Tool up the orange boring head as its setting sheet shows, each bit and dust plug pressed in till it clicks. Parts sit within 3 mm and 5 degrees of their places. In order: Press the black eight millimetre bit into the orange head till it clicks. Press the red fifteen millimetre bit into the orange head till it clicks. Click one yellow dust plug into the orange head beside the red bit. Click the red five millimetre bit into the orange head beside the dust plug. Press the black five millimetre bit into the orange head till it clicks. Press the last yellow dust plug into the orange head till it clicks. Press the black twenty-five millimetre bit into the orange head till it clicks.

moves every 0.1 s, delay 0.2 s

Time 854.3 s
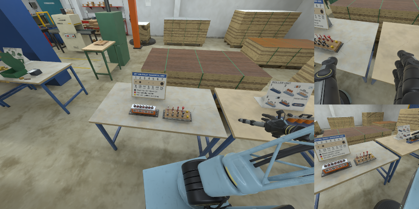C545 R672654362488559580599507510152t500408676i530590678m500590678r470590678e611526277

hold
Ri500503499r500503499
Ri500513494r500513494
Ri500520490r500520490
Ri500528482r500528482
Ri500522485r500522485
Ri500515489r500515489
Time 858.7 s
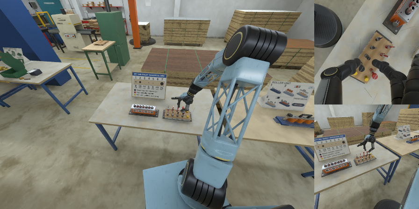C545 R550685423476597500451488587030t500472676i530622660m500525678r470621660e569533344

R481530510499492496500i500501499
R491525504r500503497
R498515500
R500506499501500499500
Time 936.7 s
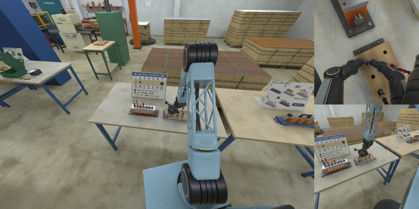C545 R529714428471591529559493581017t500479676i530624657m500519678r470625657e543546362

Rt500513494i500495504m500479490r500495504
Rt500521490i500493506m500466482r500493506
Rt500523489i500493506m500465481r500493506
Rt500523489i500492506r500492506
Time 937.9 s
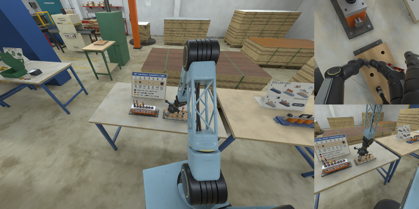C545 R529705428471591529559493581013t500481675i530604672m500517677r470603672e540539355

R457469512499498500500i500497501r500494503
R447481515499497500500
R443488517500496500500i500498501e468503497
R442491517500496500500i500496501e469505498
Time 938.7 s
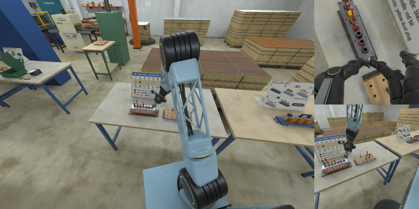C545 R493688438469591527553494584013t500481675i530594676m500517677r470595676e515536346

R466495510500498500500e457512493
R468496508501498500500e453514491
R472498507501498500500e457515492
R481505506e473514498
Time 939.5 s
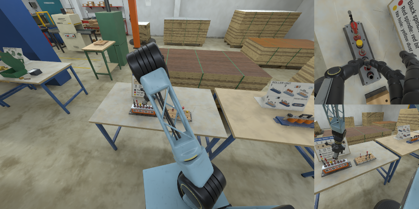C545 R473688444468591526550493586013t500481675i530594676m500517677r470595676e491545343

hold
hold
R500501500
R499503500
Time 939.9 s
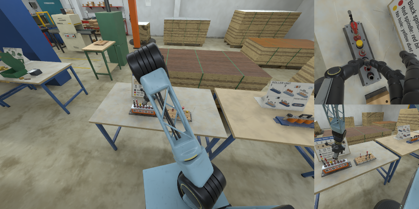C545 R473688444468591526550493586013t500481675i530594676m500517677r470595676e491545343

R499506500
R500507500
R501507500
R501507500
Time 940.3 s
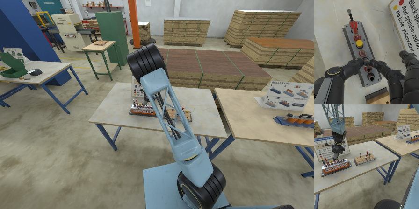C545 R473691444468591526550493586013t500481675i530594676m500517677r470595676e491546344

R500505500
hold
hold
R500505500
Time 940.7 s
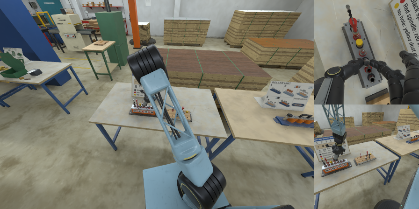C545 R473692444468591526550493586012t500481675i530594676m500517677r470595676e491547346

R500510500
R500513500
R500512500
R501512499
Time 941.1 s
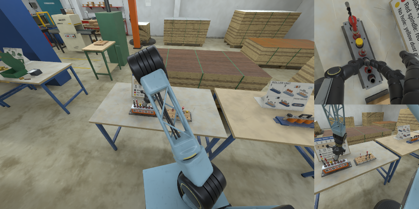C545 R473694444468591526550493586012t500481675i530594676m500517677r470595676e491548347

R500512500
R500509500
hold
hold
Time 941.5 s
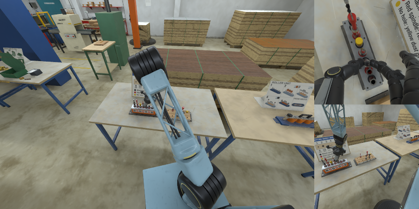C545 R473696445468591526550493586012t500482674i530594676m500517677r470595676e491548348

R500506500t500511496m500481493
R500502500t500500501m500499500
R500502500t500499500m500500501
Rm500501500
R500502500t500500499
Rt500499499i500502499m500501499r500502499
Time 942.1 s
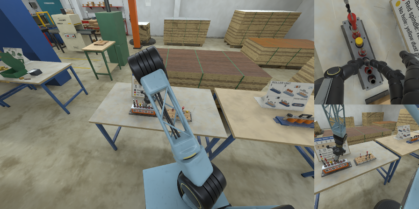C545 R473696444468591526550493586016t500479675i530594676m500519678r470595676e491548347

Rt500495500i500504498m500505500r500504498
Rt500493501i500516491m500506500r500516491
R500497500t500493501i500520489r500517490
R500490500t500496501i500517490r500516490
R500480500i500515490r500515489
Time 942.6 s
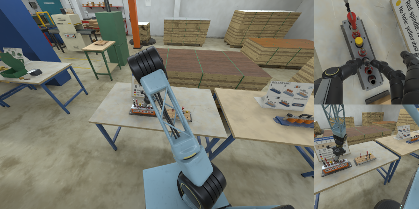C545 R473696444468591526550493586027t500474675i530607669m500524677r470607670e490548347

R501471500i500510492m500500501r500512491
R502466500i500508494r500509493e491489479
R510464499500500501500i500504496r500505496e490489477
R521462498501501502500e504483480
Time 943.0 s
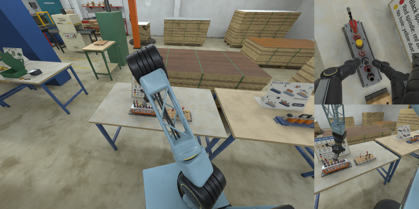C545 R473685444468591526550493586030t500472676i530622659m500526678r470622659e489544341

R538469498502503504500e522479489
R551485498503504505500i500505496e532482500
R556502496503503505500i500505496
R556510496504503505500
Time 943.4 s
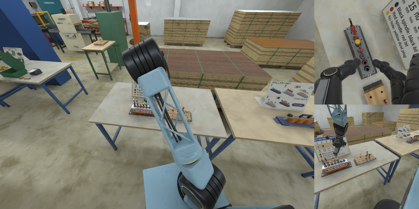C545 R484673444465589529553493585030t500472676i530620662m500525678r470625657e495537337

R558512496504504505500
R558512496503504505500
R557513496503504505500
R557513497504504506500
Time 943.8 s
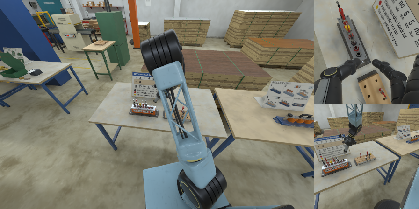C545 R506677442461585536557492582030t500472676i530624657m500525678r470625657e509535342

R557513496504504506500
R557512496503504505500
R557513496503504505500
R557512496504504505500e530515524
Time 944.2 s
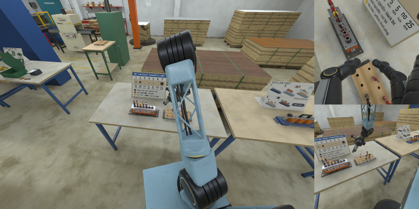C545 R529682441457580542562493578030t500472676i530625657m500525678r470625657e521538351

R557512496504503506500e532517524
R556513496504504506500e534518523
R557513496504504505500e538520522
R557512496504504505500e539520521
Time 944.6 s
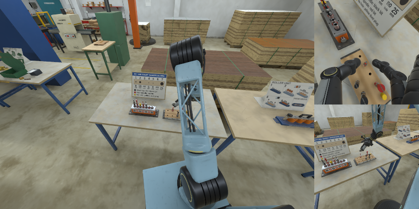C545 R552687439453574548566493575030t500472676i530625657m500525678r470625657e535544360

R554516496503503505500e539524521
R548522497503503505500e538528522
R538530498503503504500
R526535498
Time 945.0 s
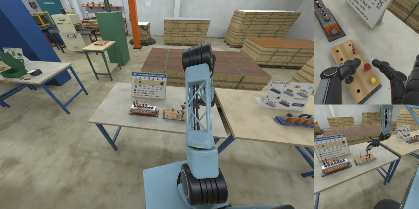C545 R574692438451568554570495571030t500472676i530625657m500525678r470625657e550554369

R514534498501502501500
R506527499
R501516499
R500507500500500500500
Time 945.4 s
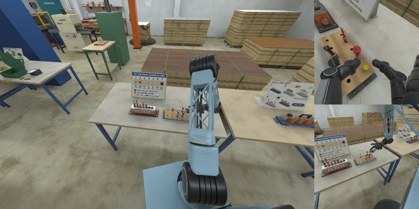C545 R584707437450565557572495569030t500472676i530625657m500525678r470625657e558565376

hold
hold
hold
R499506500
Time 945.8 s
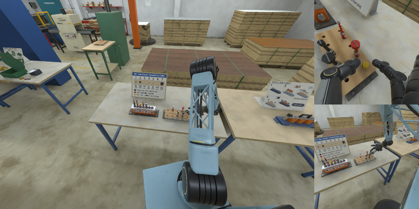C545 R584709437450565557572495569030t500472676i530625657m500525678r470625657e559567377

R498513500t500501500m500497500
R499518501t500505500m500494500
R500516501
R500509500m500494499
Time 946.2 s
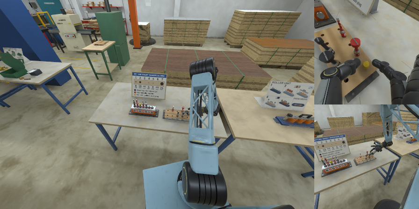C545 R584713437450565557572495569027t500473676i530625657m500523678r470625657e560570378

Rt500504500m500494499
Rt500504500m500494500
Rt500503499m500494498
Rt500512495i500497503m500481491r500496503
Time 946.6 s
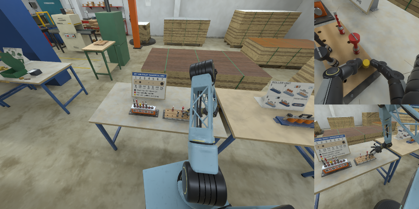C545 R584715438450565557572495569018t500477676i530625657m500518678r470625657e560572380

Rt500520491i500493506m500469483r500493506
Rt500523489i500492506m500466481r500493506
Rt500523490i500492506m500465482r500492506
Ri500492506r500492506
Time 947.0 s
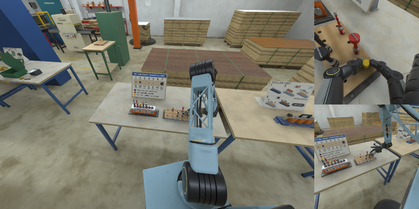C545 R584715438450565557572495569014t500479675i530617663m500516677r470618662e560572379

Ri500492505r500492506
Ri500492505r500492505
R500496499i500492505r500492505
R500489499i500492505r500492505e495493497
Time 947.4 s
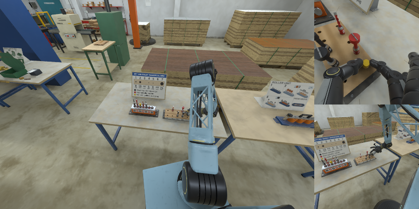C545 R584715438450565557572495569014t500479675i530609669m500516677r470610668e560572379

R500475500i500492505m500465481r500492504
R499460500i500492504
R494449501
R484447501500499500500i500496502r500495502
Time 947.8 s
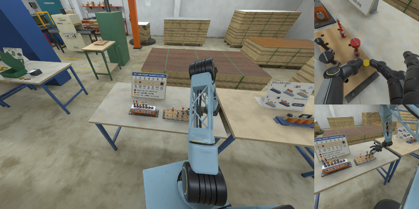C545 R584706437450565557573495569014t500479675i530600674m500516677r470600674e558565375

R469456502500497500500i500496501
R455469503500496500500e471473480
R445484503500495500500e468482486
R441493503500495500500e469488489
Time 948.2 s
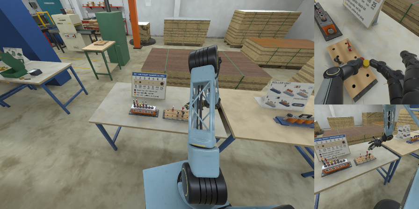C545 R573689438449565556571495571014t500479675i530594676m500516677r470596676e549550366

R441498503500495501500e472491491
R442499503500496501500e473493492
R440499503500495500500
R440499503500495500500
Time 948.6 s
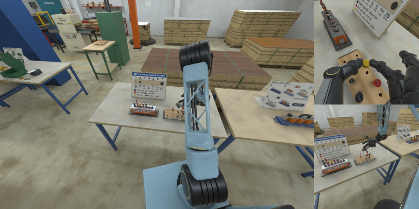C545 R546687439445565552566495575014t500479675i530594676m500516677r470595676e537546361

R440499503500495500500
R441499503500496500500
R441498503500496500500e472497491
R441498502500496500500
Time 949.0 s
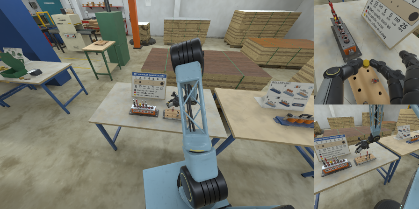C545 R521686441442565548561495579014t500479675i530594676m500516677r470595676e527543358

R440499503500495500500
R441499503500495500500
R443499503500496500500
R445500502500496500500e476503494
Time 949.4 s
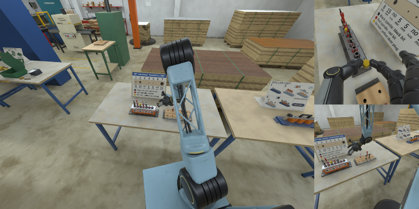C545 R497686442439565544555495583014t500479675i530594676m500516677r470595676e517543355

R456504502
R474510501500498501500
R490511500
R499506500
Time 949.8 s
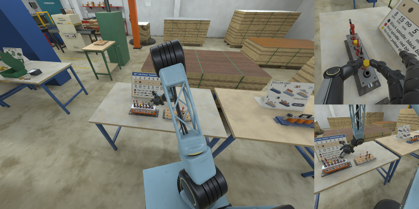C545 R482688443437565542552496585014t500479675i530594676m500516677r470595676e509545354

R500502500501500500500
hold
hold
hold
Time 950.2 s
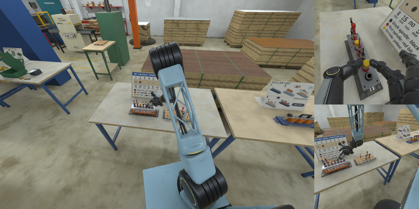C545 R482689443437565542552495585014t500479675i530594676m500516677r470595676e509546355

hold
R499501501
R499502501
R499505501
R500507500
R500508500
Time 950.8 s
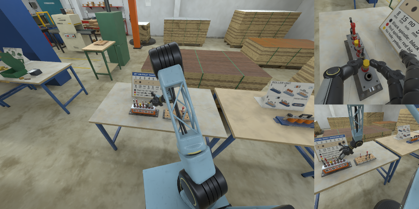C545 R481690443437565542552495585014t500479675i530594676m500516677r470595676e508547356

R500507500
hold
hold
hold
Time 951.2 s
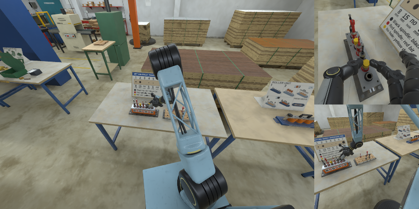C545 R481693443437565542552495585014t500479675i530594676m500516677r470595676e508549357

R500505500
R500510500
R500513500
R500511499
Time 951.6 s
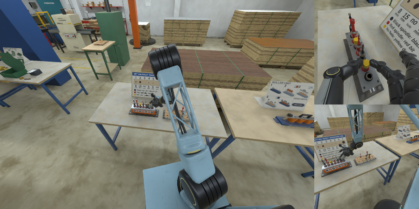C545 R481694443437565542552495585014t500479675i530594676m500516677r470595676e508550359

R501512499
R501513499
R501513499
hold
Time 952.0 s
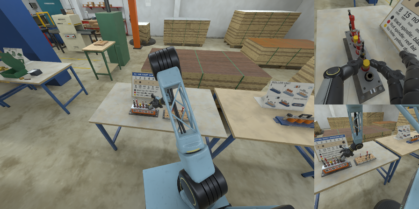C545 R481696444436564543552495585013t500480674i530594676m500516677r470595676e507552360

hold
R501505499t500511496m500481492e495501499
R501499499t500500501m500499500
R501499499t500499500m500500501
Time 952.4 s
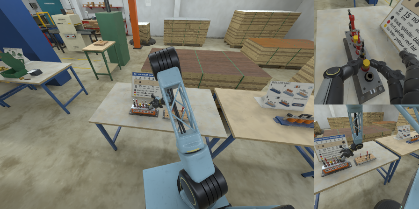C545 R481696444436564543552495585014t500480674i530594676m500517677r470595676e507552360

Rm500500499
R500500500t500500499m500500499
Rt500499499i500502499m500500499r500502499
Rt500495500i500504498m500504500r500504498
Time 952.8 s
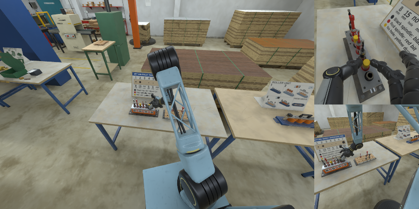C545 R481696443437565542552495585018t500478675i530594676m500519678r470595676e507551359

Rt500495500m500505500
R500495500m500504500
R501488500t500499500i500514493r500513493
R511484497500501499500t500497501i500518490m500504500r500519488
